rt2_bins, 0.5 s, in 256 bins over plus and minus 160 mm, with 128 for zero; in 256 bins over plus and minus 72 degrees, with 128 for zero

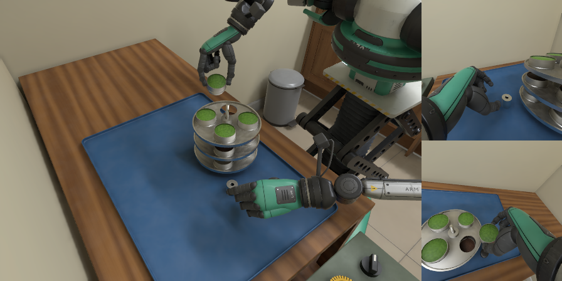R 512 -107 1011, 12 28 -95, 91 -41 -1, 31, tips 15 15 124, 15 76 126, 6 45 63, -10 43 56, -22 42 51. L 582 149 881, 30 -67 -68, -92 -1 -40, 26, tips 15 -18 124, 15 -75 125, 7 -43 74, -10 -40 66, -22 -39 60. Camera 814 461 1410, -32 -64 -69, -89 45 -1

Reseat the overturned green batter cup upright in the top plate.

0 120 162 116 153 117 110 213 128 128 128 128 128 128 128 128 128 128 128 128 128 128 128 128 128 128 128 128 128 186 128 128 128 128 128 128 128 128 128 128 128 128 128 128 128
